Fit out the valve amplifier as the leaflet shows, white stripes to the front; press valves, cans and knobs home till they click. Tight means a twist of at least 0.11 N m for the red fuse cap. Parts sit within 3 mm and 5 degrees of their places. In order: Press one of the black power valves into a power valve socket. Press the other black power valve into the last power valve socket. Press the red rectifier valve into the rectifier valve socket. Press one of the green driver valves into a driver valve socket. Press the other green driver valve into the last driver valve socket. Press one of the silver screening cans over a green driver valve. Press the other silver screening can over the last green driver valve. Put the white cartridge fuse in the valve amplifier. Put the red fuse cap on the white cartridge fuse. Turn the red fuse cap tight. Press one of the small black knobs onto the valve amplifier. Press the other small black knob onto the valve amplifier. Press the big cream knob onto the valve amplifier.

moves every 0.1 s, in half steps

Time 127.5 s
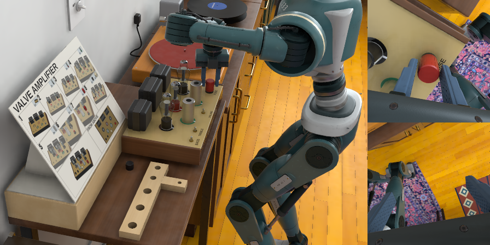C534 R600701774499600500541500591110e675655768 L531754682500600500600500505036e503672618

L500500500500500500488
hold
hold
hold
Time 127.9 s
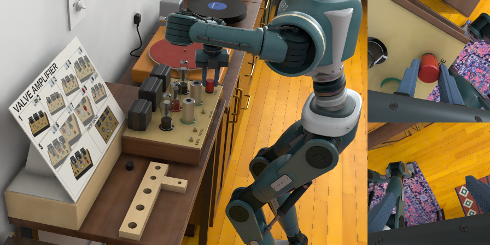C534 R600701774499600500541500591110e675655768 L531754682500600500600500505029e503672618

L500500500500508500500
L500500500500542500492
L500500500500578500500
L500500500500598500500e500494500
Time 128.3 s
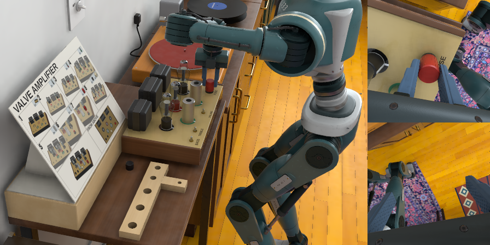C534 R600701774499600500541500591110e675655768 L531754682500600500597500477029e503673618

L500500500500602500500
L500500500500602500500
L500500500502602501500e499494497
L500500500502602501500
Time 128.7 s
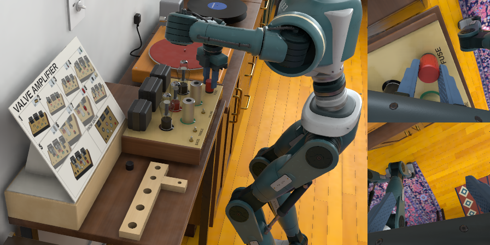C534 R600701774499600500541500591110e675655768 L531754682500600500556500417029e503672618

L500500500500602500500
L500500500500602500500e500496500
L500500500502602501500
L500500500502602501500
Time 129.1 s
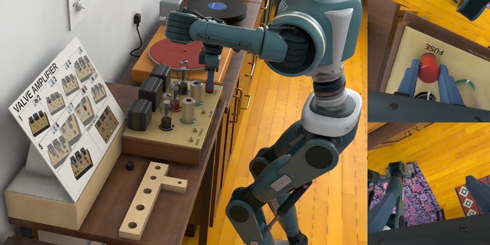C534 R600701774499600500541500591110e675655768 L531754682500600500486500401029e503671618

L500500500500600500500e500496500
L500500500500602500500
L499500502503600499500
L500500500503584499500e501496498
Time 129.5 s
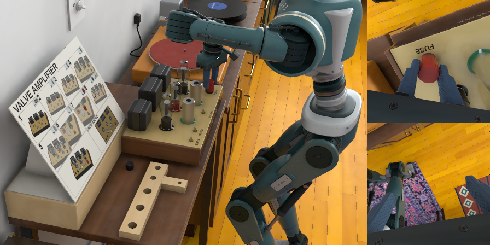C534 R600701774499600500541500591110e675655768 L531754682500600500423500436029e503671618

L500500500500568500500
L500500500500560500500
L500500500501554498500
L502500501501536498500
